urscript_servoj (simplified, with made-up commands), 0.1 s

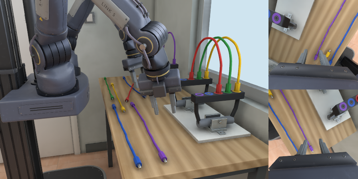R joints 57 21 18 104 -2 40 -111, 397 -440 134, 27 22 -94, 91 -39 17, 40. L joints -45 51 0 98 -31 37 -1, 404 -123 127, 20 -9 -98, -93 -33 -16, 40. Torso joints 506. Base. Camera 185 -989 376, 20 93 -30, 98 -22 -1
right: servoj([0.9894, 0.3613, 0.3106, 1.8195, -0.0334, 0.6898, -1.9317])
right: rq_move(162)
left: servoj([-0.7917, 0.8982, -0.0031, 1.7068, -0.5474, 0.6482, -0.0242])
left: rq_move(162)
set_torso([0.506])
set_base([0.000, 0.000, 0.0000])

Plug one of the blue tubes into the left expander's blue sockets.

right: servoj([0.9230, 0.3136, 0.2208, 1.9299, -0.2173, 0.5914, -1.8648])
left: servoj([-0.8543, 0.9461, 0.0104, 1.7056, -0.5370, 0.7723, -0.0223])
set_base([0.000, 0.000, 0.0002])
